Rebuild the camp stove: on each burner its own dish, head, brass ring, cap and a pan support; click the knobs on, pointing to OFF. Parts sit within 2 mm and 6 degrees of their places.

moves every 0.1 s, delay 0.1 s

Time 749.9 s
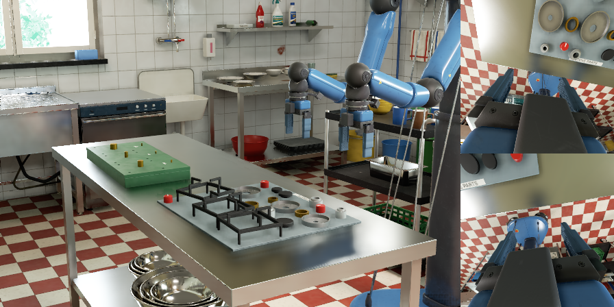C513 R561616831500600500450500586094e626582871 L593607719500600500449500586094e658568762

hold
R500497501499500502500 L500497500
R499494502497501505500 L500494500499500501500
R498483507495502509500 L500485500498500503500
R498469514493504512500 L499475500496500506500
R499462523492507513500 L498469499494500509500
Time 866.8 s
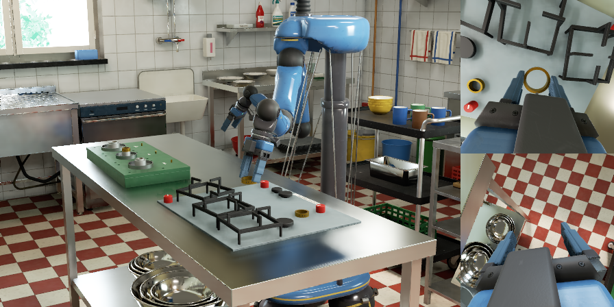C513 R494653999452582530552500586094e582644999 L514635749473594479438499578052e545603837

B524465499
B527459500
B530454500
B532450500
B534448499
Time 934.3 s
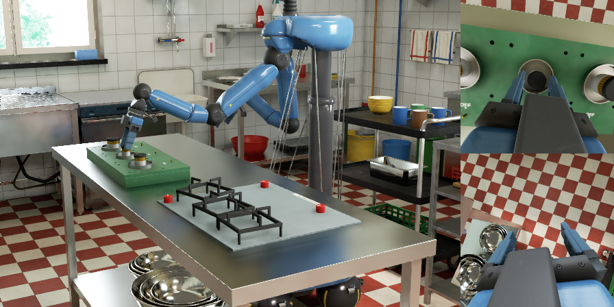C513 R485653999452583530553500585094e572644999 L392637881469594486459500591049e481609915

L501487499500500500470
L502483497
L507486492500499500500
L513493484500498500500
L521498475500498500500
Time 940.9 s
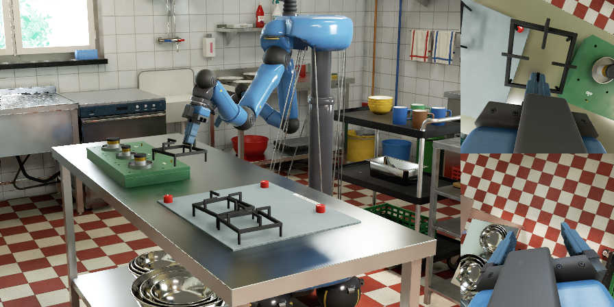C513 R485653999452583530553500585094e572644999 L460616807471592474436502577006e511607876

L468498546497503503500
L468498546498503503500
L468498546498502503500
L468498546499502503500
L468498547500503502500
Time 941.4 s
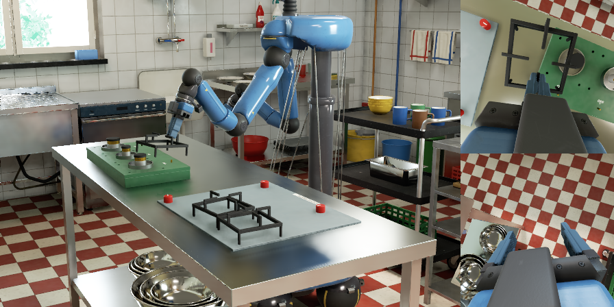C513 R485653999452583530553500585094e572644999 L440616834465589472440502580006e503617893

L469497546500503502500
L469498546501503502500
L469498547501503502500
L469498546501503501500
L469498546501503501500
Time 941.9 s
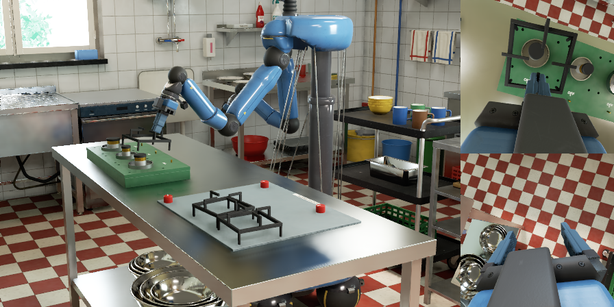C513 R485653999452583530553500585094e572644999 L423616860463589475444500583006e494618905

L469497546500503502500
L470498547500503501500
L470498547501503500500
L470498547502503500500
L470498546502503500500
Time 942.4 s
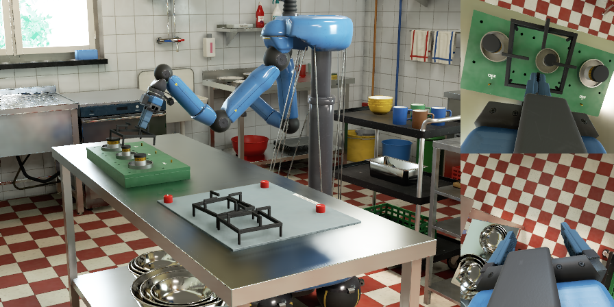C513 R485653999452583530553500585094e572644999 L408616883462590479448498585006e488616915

L470498546501503499500
L470497546501503498500
L471497546501502497500
L472498544501502497500
L475498540501503497500
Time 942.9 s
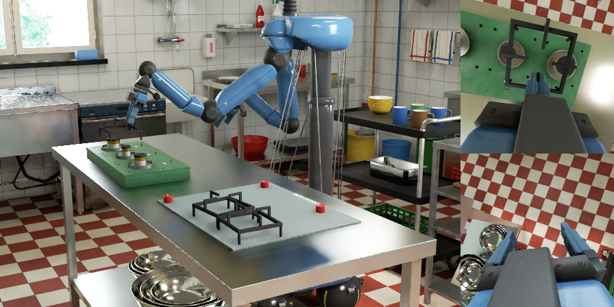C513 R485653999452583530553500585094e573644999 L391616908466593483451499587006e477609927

L479498534500502497500
L484498526500501499500
L488500520500501500500
L493508512
L497517506500501501500
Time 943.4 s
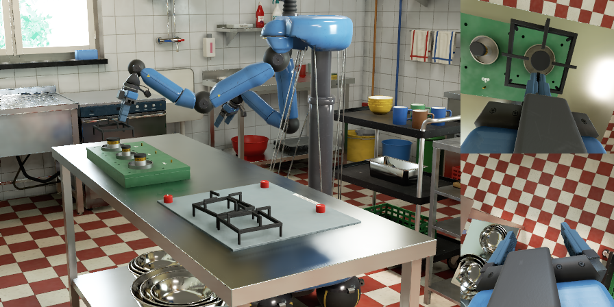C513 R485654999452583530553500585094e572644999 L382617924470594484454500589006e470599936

L499525501
L500527500
L501518500
L501506500
L501499500
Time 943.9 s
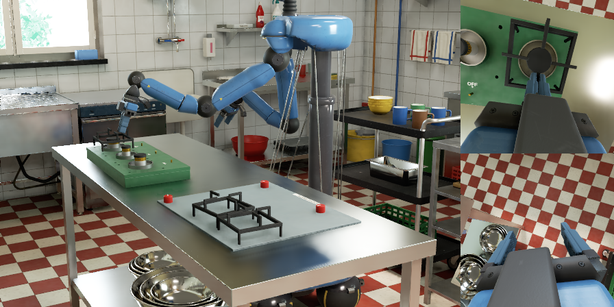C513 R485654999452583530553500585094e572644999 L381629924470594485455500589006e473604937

hold
L501498500
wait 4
L501497501
hold
L501497500
hold
hold
L501499500
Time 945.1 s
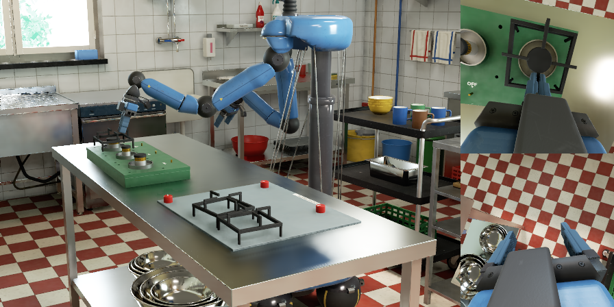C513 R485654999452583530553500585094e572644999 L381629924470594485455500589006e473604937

L501501500499499501500
L500503500
L500503500
L501504500
L501504500
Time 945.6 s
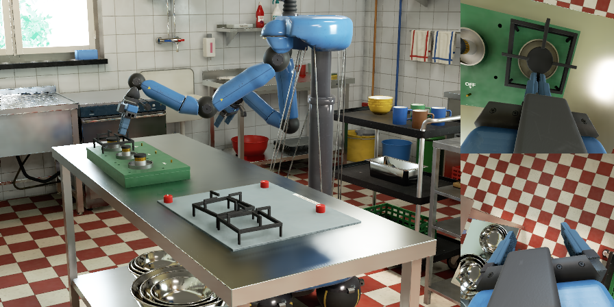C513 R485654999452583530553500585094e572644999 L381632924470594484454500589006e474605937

L501505500
L500504500
L501502500
hold
hold
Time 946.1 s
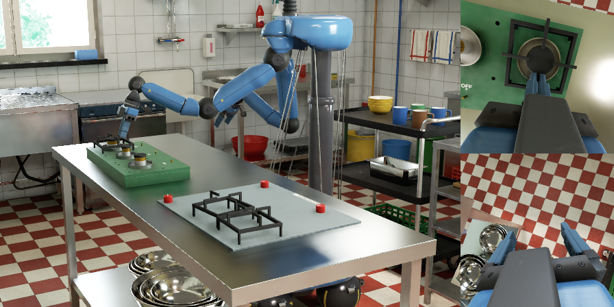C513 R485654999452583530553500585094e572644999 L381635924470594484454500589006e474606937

L500499500500500500513
hold
hold
hold
L501500500
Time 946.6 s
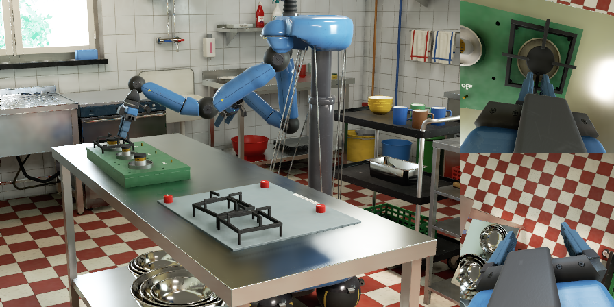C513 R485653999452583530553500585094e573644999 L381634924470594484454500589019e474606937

L501497500
L500493500
L500487500
L500483500
L500485500
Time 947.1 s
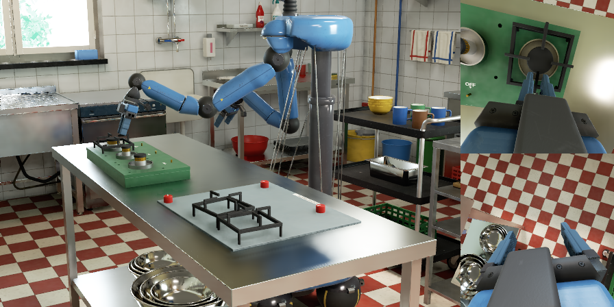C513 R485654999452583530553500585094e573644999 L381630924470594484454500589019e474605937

L501490500
hold
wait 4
L500500500
hold
hold
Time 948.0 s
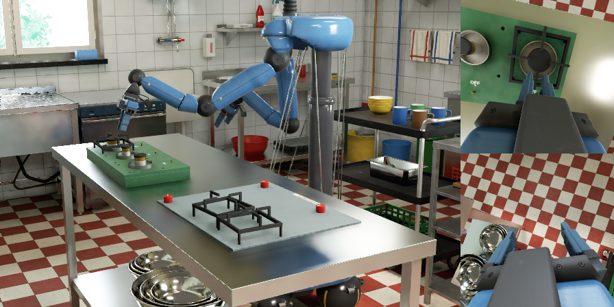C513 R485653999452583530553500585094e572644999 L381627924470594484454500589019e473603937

hold
B499502500
L500500500 B497505500
B494509500
B491513500
L501499498 B489516500
B487520500
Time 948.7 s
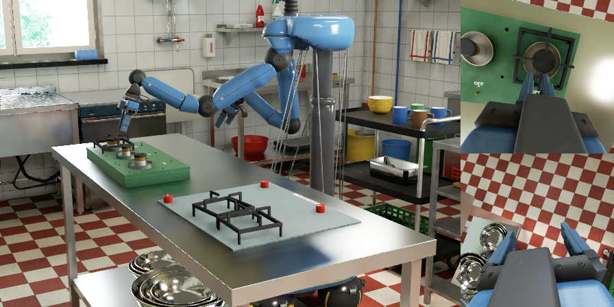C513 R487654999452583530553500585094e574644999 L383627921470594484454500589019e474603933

B485523500
B482526499
B480529499
B479532500
B477535500
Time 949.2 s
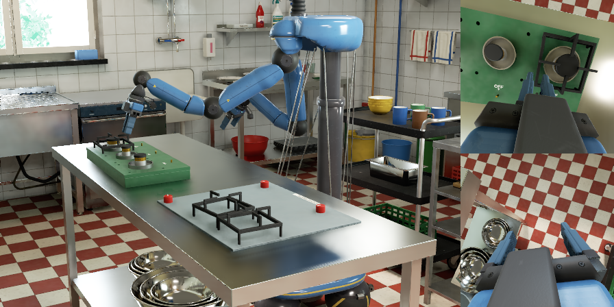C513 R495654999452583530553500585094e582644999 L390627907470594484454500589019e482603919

B475537500
B474539500
B473541500
B471543499
B470545499
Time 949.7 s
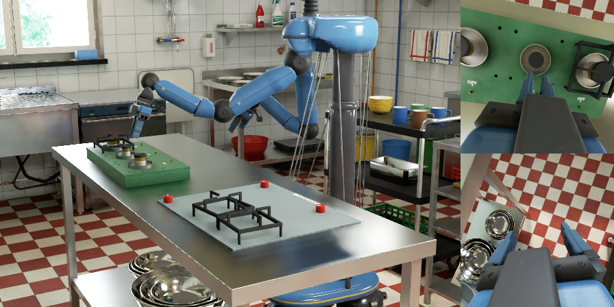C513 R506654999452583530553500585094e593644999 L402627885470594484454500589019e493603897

B469546500
B469547500
B468547500
B468548500
B468547500
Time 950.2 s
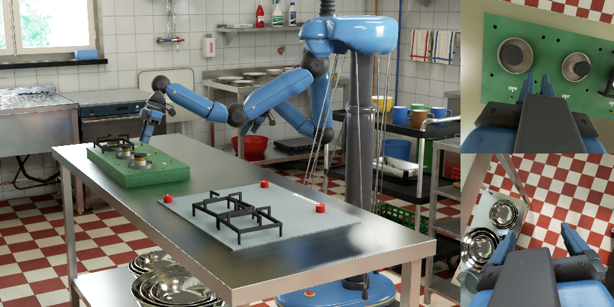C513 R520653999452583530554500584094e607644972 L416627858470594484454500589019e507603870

B469547499
B469547499
B469547500
B470545500
B471544500
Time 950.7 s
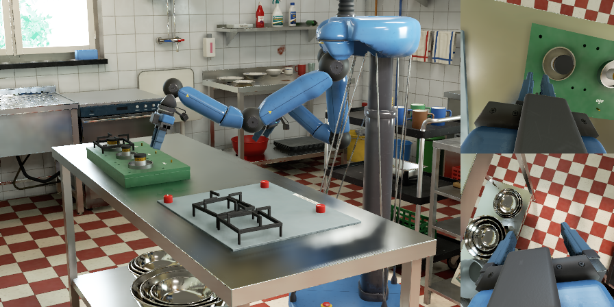C513 R536653997452583530554500584094e624644939 L431627827470594484454500589019e524603837

B471542499
B472541499
B474538500
B476536500
B478533500
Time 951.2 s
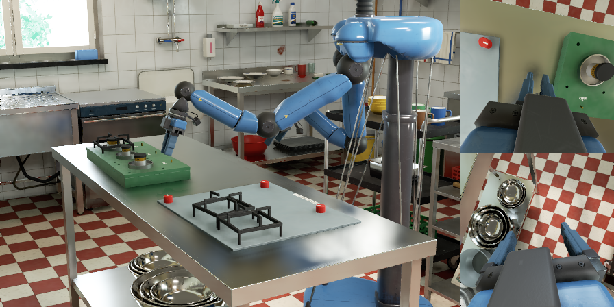C513 R548653975452583530554500584094e634644920 L442627806469594484455500589019e534603818

B480531500
B482528500
B483525500
B485521500
B488518500
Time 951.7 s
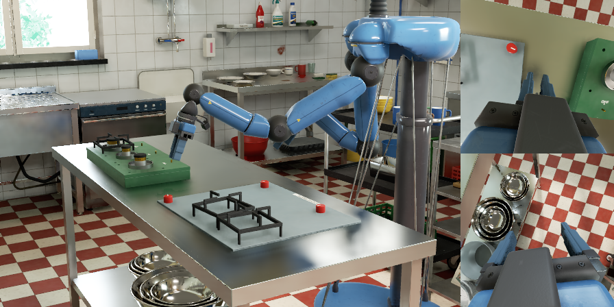C513 R557653956452583531554500584094e644644900 L452627787470594484455500589019e544603798

B491515499
B493511499
B495507500
B497503501
hold
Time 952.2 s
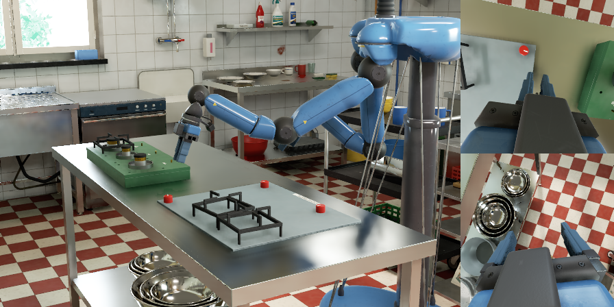C513 R561653950453583531554500584094e647644894 L455627780470594485455500589019e547603792

hold
hold
hold
hold
hold
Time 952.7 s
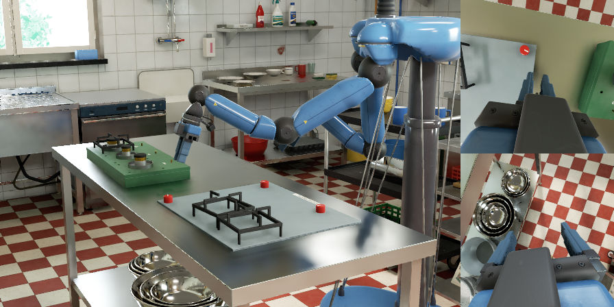C513 R561654950453583530554500584094e647644895 L455627781470594484455500589019e547603792

hold
hold
L501500498500499500500
L503500495500497500500
L508500488500494500500
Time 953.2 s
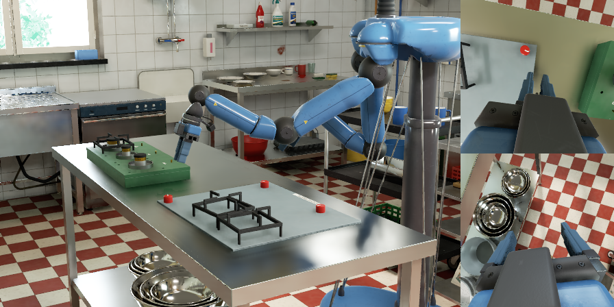C513 R561654950453583530554500584094e647644894 L455627780470594484454500589019e547603792

L513499480500490500500
L517500473500486500500
L519500468500483500500
L521500466500482500500
L522500465500482500500
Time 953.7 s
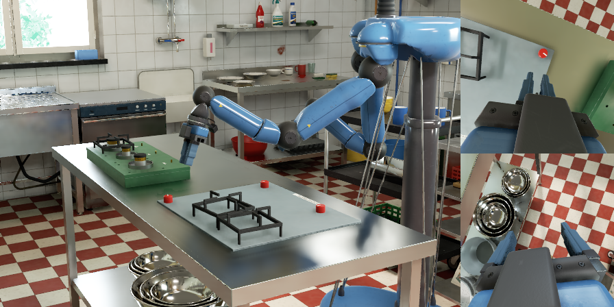C513 R561653950452583530554500584094e647644894 L463627768473594478436500577019e550607788

L521499465500483500500
L522500465500482501500
L522500466499482502500
L521499466499482503500
L521499466499482503500
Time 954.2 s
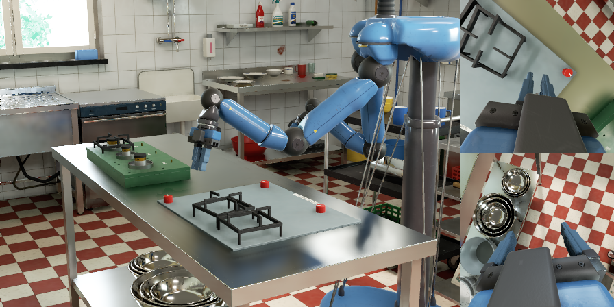C513 R561653950452583530554500584094e647644894 L474627749480593470414498551019e554611781

L521500466499482504500
L521500466500482504500
L521500466500482503500
L521499465500482503500
L521499466500483503500
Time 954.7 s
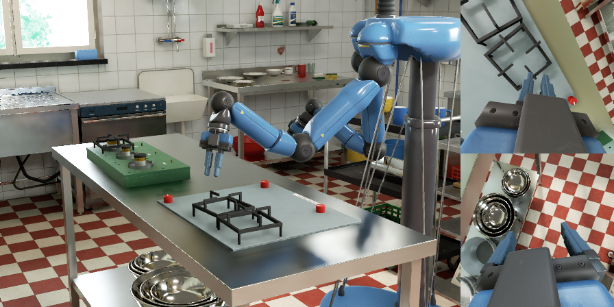C513 R561653950452583530554500584094e647644894 L486627730485592464402492519019e559614773

L521499466500483503500
L522500466500482502500
L522500467500482501500
L522500467500482501500
L522499467501482501500
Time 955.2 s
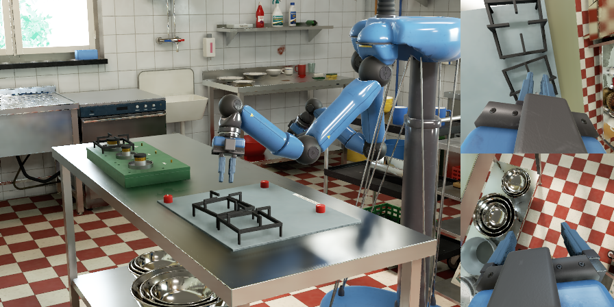C513 R561653950452583530554500584094e647644894 L497627711494592461402488486019e562614765

L521500469501483500500
L518504474502486499500
L515509479503489497500
L510515488504493495500
L506519495504496493500
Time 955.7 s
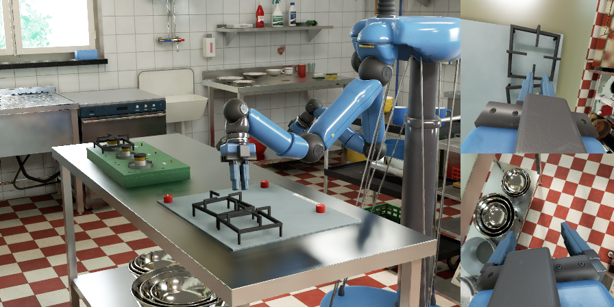C513 R561653950452583530554500584094e647644894 L508629696506593464410490458019e564610756

L502514499503499494500
L501508500502500496500
L501503501
hold
hold
